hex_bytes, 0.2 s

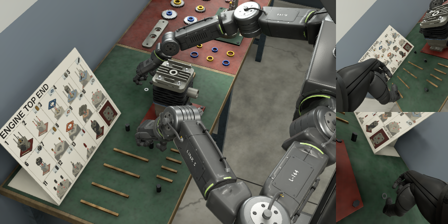R -78 1128 1205, 1 100 -1, -99 1 -13, 15, tips 14 20 91, 14 59 92, 5 36 62, -8 34 55, -18 33 50. L -35 883 708, 0 100 0, 79 0 -61, 11, tips 14 -23 91, 14 -56 92, 5 -36 62, -8 -34 55, -18 -33 50. Base. Camera 1954, 0 73 68, 100 -1 0

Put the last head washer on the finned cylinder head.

800800800800800800CE9800800800800800800800800800800800800800800800800800800800800800DE9800800800800800800800800800800800800800800800800800800
